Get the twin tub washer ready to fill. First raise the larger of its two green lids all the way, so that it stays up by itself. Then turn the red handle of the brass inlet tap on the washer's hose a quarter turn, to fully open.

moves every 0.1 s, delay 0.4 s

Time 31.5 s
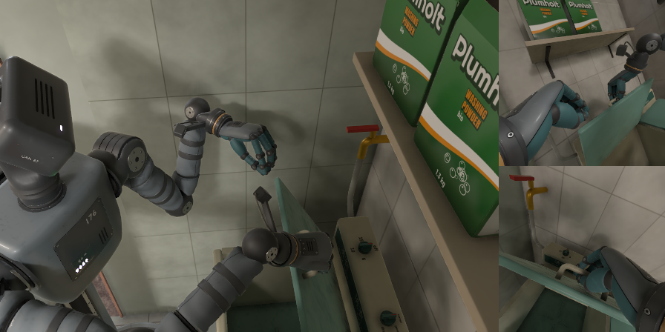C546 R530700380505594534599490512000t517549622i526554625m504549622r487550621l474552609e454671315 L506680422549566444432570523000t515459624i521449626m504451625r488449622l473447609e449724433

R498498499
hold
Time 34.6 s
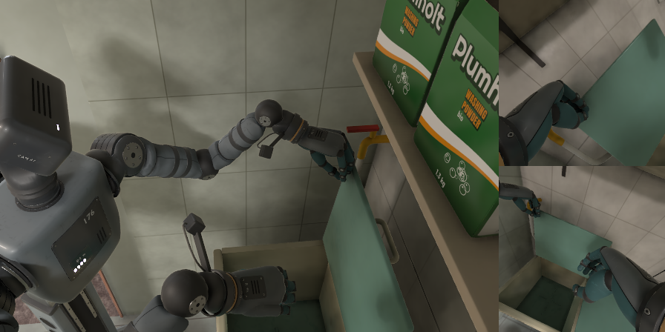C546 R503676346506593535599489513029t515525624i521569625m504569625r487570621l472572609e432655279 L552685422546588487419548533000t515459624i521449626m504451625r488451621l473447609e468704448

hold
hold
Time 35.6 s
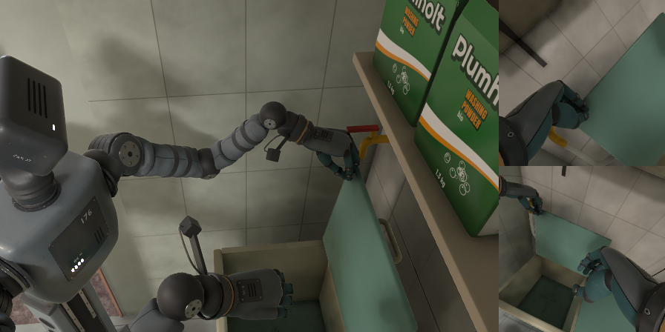C546 R502676345505593535599489513029t515525624i521569625m504569625r487570621l472572609e432656279 L554685422547587490418548531000t515460624i521449625m505455623r489455619l474448609e470703447

L492501507500500500500
L485497518500497500500
L480493530501494500500t500497499
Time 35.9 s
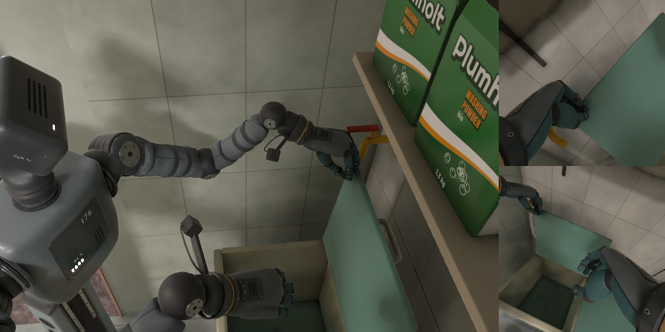C546 R503676345505593535599489513029t515525624i521569625m504569625r487570621l472572609e432656279 L554685422547587490418548531000t515460624i521449625m505455623r489455619l474449609e470703447

L480489538503489500500
R496499499 L485489541504486499500
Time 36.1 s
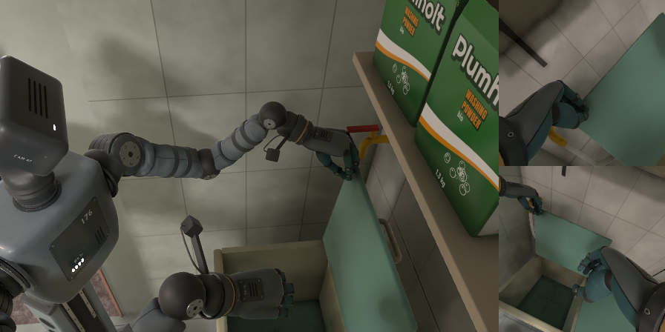C546 R503676345505593535599490513029t515525624i521569625m504569625r487570621l472572609e432656279 L554685422548587490418548531000t515460624i521449626m505454623r489454619l473448609e470703447

L492490541504484499500t501497499
L498493541504483499500
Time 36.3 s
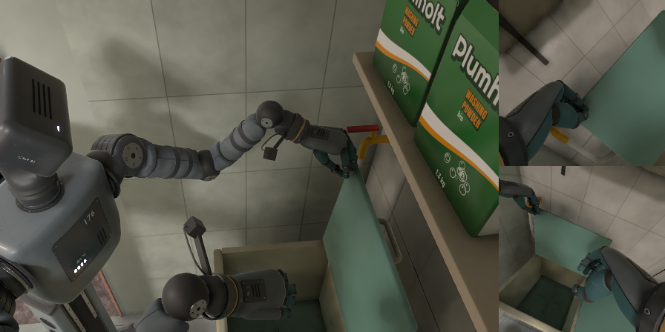C546 R504676345505593535599490513029t515525624i521569625m504569625r487570621l472572609e432656279 L552685425548587491417548529000t515459624i521449626m504451625r488450621l473447609e468704448

L506493543504484499500
L514494542504486499500
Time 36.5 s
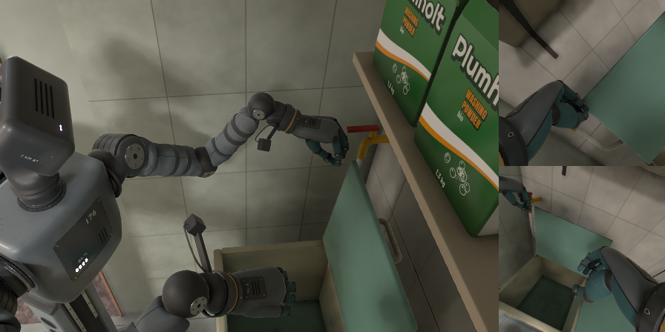C546 R503676346505593535599490513029t515525624i521569625m504569625r487570621l472572609e432656279 L548683434549587497415548523000t515459624i521449626m504451625r488449622l473447609e466704451

L521495533503490499500
L525496522502494499500
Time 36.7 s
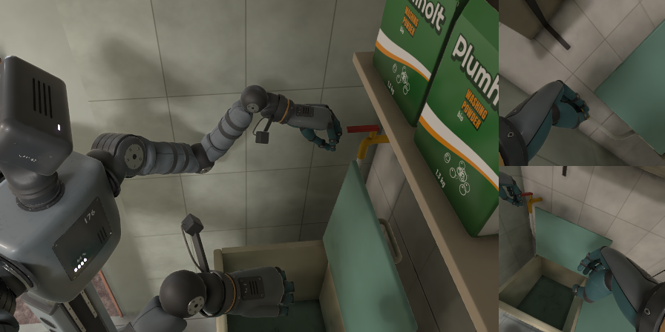C546 R503676346505593535599490513029t515525624i521569625m504569625r487570621l472572609e432656279 L546680444549587505414548514000t515459624i521449626m504451625r488449622l473447609e464703454

L524497510
L521498499
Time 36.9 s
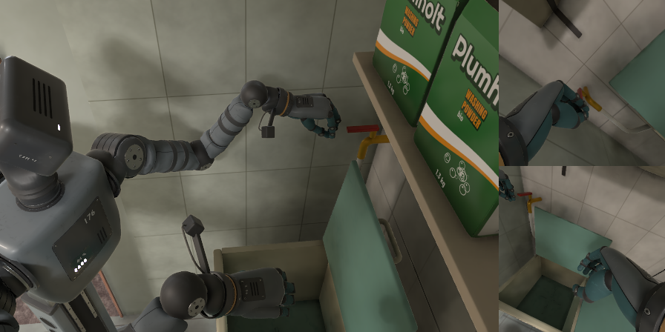C546 R503676345505593535599490513029t515525624i521569625m504569625r487570621l472572609e432656279 L548679454549586514413549504000t515459624i521449626m504451625r488449622l473447609e464702455

L513499489500500499500
L505499483499499499500
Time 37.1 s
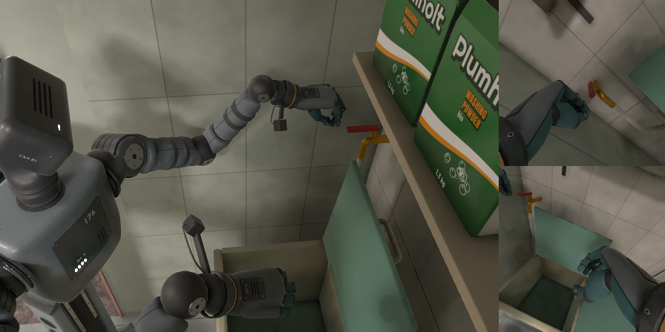C546 R503676346505593535599490513029t515525624i521569625m504569625r487570621l472572609e432656279 L553678462548586520413549498000t515459624i521449626m504451625r488449622l473447609e466699457

L500499479497498498500
L498498478495498498500
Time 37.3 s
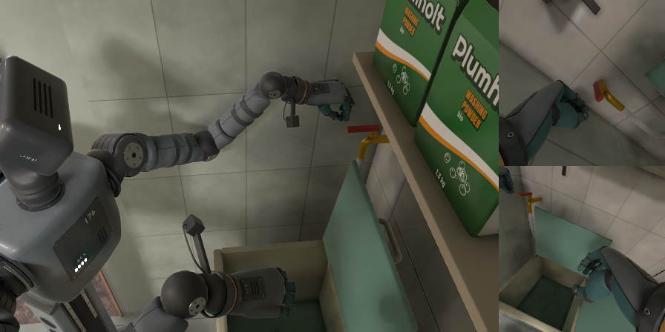C546 R503676346505593535599490513029t515525624i521569625m504569625r487570621l472572609e432656279 L558678465547586521413549497000t515459624i521449626m504451625r488449622l473447609e468695457

L500499477495498498500
L503500474494498498500t501487495i499508497m500502499
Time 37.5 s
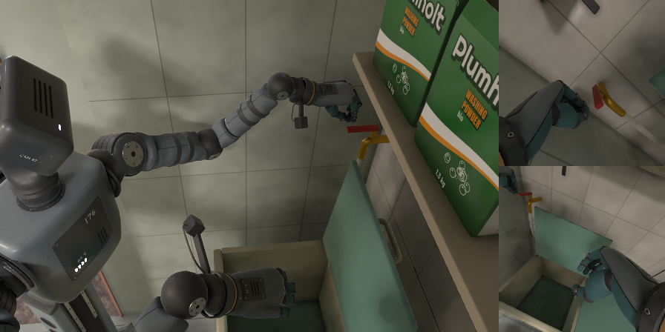C546 R503676345505593535599490513029t515525624i521569625m504569625r487570621l472572609e432656279 L562678464547585521413549496000t515459624i521449626m504451625r488449622l473447609e470694456

L507499472494498498500t503477489i499513494m500505497
L512499472494499498500t504472487i499516493m500506497
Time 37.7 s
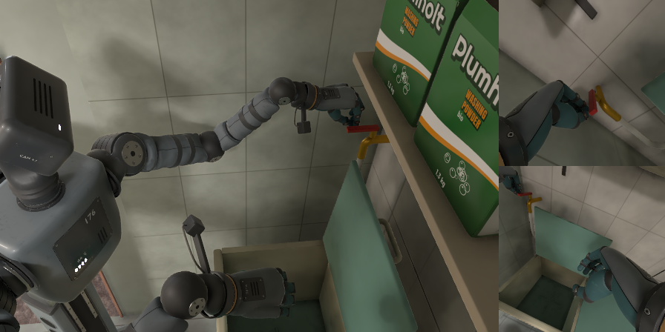C546 R503676345505593535599490513029t515525624i521569625m504569625r487570621l472572609e432656279 L563678459548585520414550494000t515459624i521449626m504451625r488449622l473447609e471695454

L516499475495500498500
L518500481495499498500
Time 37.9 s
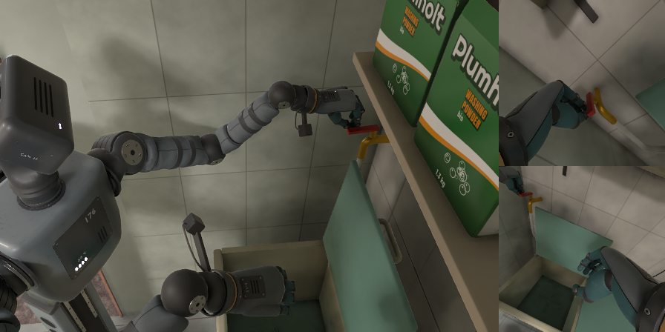C546 R503676346505593535599490513029t515525624i521569625m504569625r487570621l472572609e432656279 L562678457548585519414551491000t515459624i521449626m504451625r488449622l473447609e472696452

L518501489495499498500
L516501494496499498500t505478489i500512494m501505497
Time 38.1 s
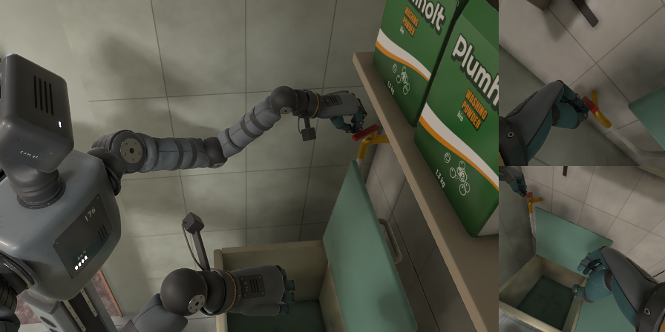C546 R503676346505594535599490513029t515525624i521569625m504569625r487570621l472572609e431656279 L564678452549586516416551485000t514458623i520450625m504452624r488449622l473447609e474696450

L512501496497499499500t504486494i501507497m501502499
R499500500 L512501496497499499500t503494497i502500500m500498501
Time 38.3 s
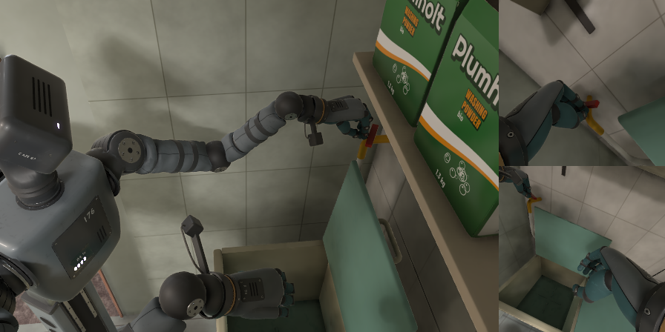C546 R503676345505593535599489513029t515525624i521569625m504569625r487570621l472572609e431656278 L567677447550585514416552483000t513456623i520451625m503452624r488449622l473447609e477696446

L511502496t502499499i502495502m500495503
Lm499494503
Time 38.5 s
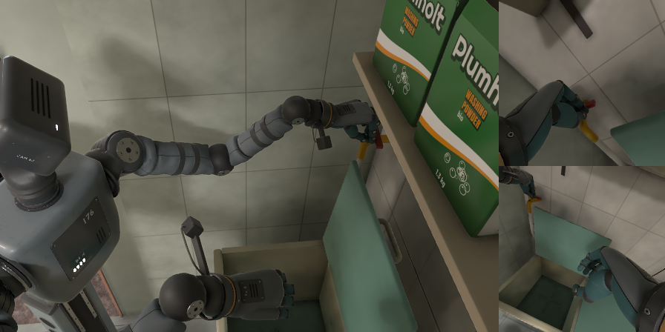C546 R503676345505593535599490513029t515525624i521569625m504569625r487570621l472572609e431656279 L571677444551585511417552480000t512457623i520452625m503452624r488449622l473447609e479695443

R503501499 Lt501496498i502492502m499493503
L508503496t501496498i502492503
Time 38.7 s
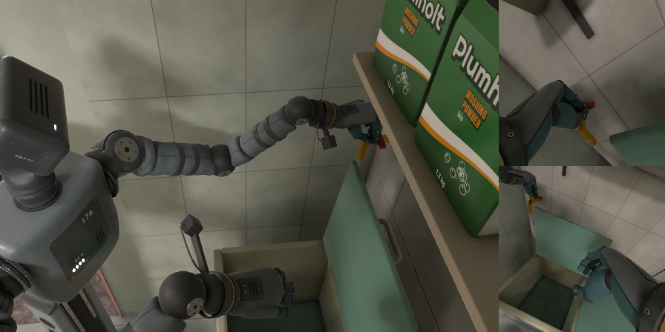C546 R503676346505593535599489513029t515525624i521569625m504569625r487570621l472572609e432656279 L572677444551585510418552477000t512459624i520455623m504454623r488449622l473447609e480694442

R503501499 L508504495i502491503
L503504496i502490504
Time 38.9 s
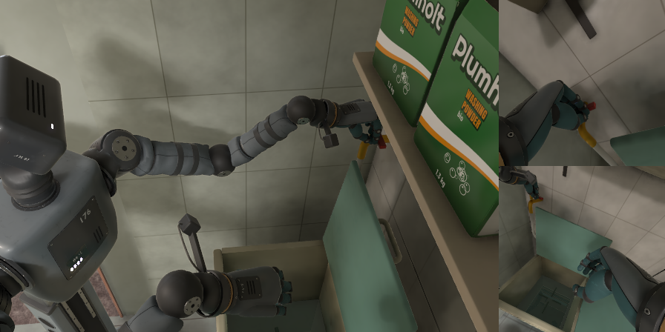C546 R502676346506593535599489513029t515525624i521569625m504569625r487570621l472572609e432656279 L573677444552585509418552476000t513462624i521457623m504456622r488450621l473447609e481694441

R502501500 L496504496t501496499
L485503496
